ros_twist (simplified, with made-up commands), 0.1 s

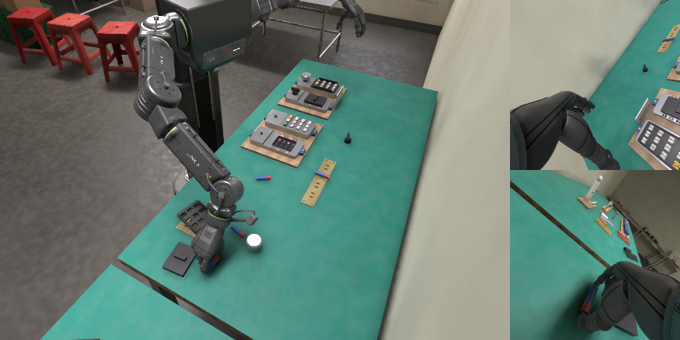R 624 -470 15, 0 0 -100, 23 -97 0, 34, tips 13 8 104, 13 72 105, 5 37 62, -8 34 55, -18 33 50. L 328 464 264, 0 0 -100, -100 0 0, 81, tips 13 10 103, 18 -89 104, 3 -90 105, -11 -90 102, -24 -88 86. Base. Camera 985 -664 763, -50 48 -72, 69 73 0

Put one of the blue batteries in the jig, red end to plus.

right_twist: {linear: {x: 0.000, y: 0.000, z: 0.000}, angular: {x: 0.00, y: 0.00, z: 0.00}}
right_gripper: {position: 0.015}
right_thumb: {thumb_x: 0.000, thumb_y: 0.023, thumb_z: 0.000}
right_index: {index_x: 0.000, index_y: -0.046, index_z: 0.000}
right_middle: {middle_x: 0.000, middle_y: 0.000, middle_z: 0.000}
right_ring: {ring_x: 0.000, ring_y: 0.000, ring_z: 0.000}
right_little: {little_x: 0.000, little_y: 0.000, little_z: 0.000}
left_twist: {linear: {x: 0.000, y: 0.000, z: 0.000}, angular: {x: 0.00, y: 0.00, z: 0.00}}
left_gripper: {position: 0.081}
left_thumb: {thumb_x: 0.000, thumb_y: 0.000, thumb_z: 0.000}
left_index: {index_x: 0.000, index_y: 0.000, index_z: 0.000}
left_middle: {middle_x: 0.000, middle_y: 0.000, middle_z: 0.000}
left_ring: {ring_x: 0.000, ring_y: 0.000, ring_z: 0.000}
left_little: {little_x: 0.000, little_y: 0.000, little_z: 0.000}
cmd_vel: {linear: {x: 0.000, y: 0.000}, angular: {z: 0.00}}
